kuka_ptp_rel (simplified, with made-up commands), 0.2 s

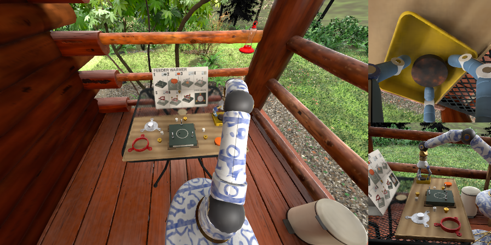R joints 21 47 -6 67 4 65 -21, 592 -244 768, 1 -1 -100, 99 -11 1, 66, tips 0 -41 146, 36 20 146, -36 20 146. Torso joints 353. Camera 19 136 1378, 67 -12 -73, -18 -98 0

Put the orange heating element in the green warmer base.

PTP_REL {A1 0.01, A2 -1.01, A3 -0.05, A4 -0.57, A5 -0.09, A6 1.56, A7 0.03}
GRIP(72.3)
SET_thumb({thumb_x 0.0, thumb_y -1.2, thumb_z 0.0})
SET_index({index_x 1.3, index_y 0.8, index_z 0.0})
SET_middle({middle_x -1.1, middle_y 0.7, middle_z 0.0})
